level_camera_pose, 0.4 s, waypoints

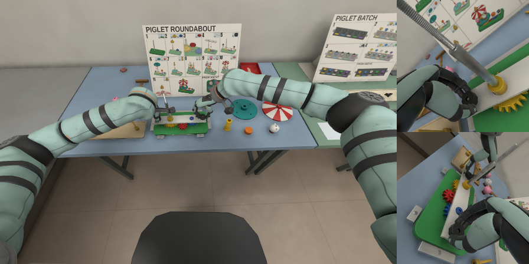R 18 462 381, 1 100 0, -97 1 23, 20, tips 15 24 104, 20 55 105, 5 56 105. L -173 462 372, 1 100 -1, 31 -1 -95, 20, tips 12 -23 104, 20 -55 105, 6 -56 105. Base. Head 1 46. Camera 518, 0 84 54, 100 0 0
R505616345501600500403501523020t500500500i500500500m500500500 L457616343501600499531499405020t500500500i500500500m500500500 B500500500 E500500

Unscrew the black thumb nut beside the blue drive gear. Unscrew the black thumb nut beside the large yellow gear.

R504615345499600500400499498005t499510497i499494499m500494498 L457615343500600500552500414005t502487497i499506498m500505498
